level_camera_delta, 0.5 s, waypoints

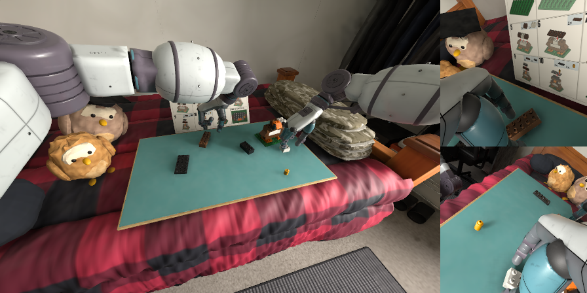R 300 411 464, 1 100 -1, -96 0 -26, 27, tips 21 25 153, 22 91 155, 8 54 93. L -37 379 538, 0 100 1, 96 0 -28, 25, tips 22 -27 153, 22 -89 155, 9 -54 93. Camera 480, 0 68 74, 100 0 0

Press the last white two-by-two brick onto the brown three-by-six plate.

R501500500500500500501t500500500i500500500m500500500 L472518499500491501501t500500500i500500500m500500500
